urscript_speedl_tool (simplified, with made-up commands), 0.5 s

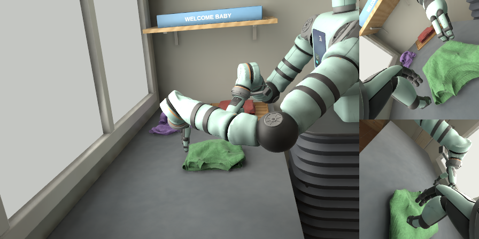R 154 408 1027, 0 100 0, -75 1 -66, 36, tips 13 15 104, 18 63 106, 4 64 105. L -15 415 957, 1 99 11, -1 11 -99, 36, tips 12 -15 104, 18 -64 105, 4 -64 105. Base. Camera 1290, -3 32 95, 100 9 0

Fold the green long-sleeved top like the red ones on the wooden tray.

right: speedl(in_tool([0.042, 0.083, 0.066, 0.00, -0.01, 0.21]), a=5)
right: rq_move(143)
right: set_thumb([0.000, 0.000, 0.000])
right: set_index([0.000, 0.000, 0.000])
right: set_middle([0.000, 0.000, 0.000])
left: speedl(in_tool([0.010, -0.052, 0.067, -0.18, 0.00, 0.02]), a=5)
left: rq_move(140)
left: set_thumb([0.000, 0.000, 0.000])
left: set_index([0.000, 0.000, 0.000])
left: set_middle([0.000, 0.000, 0.000])
set_base([0.000, 0.000, 0.000])
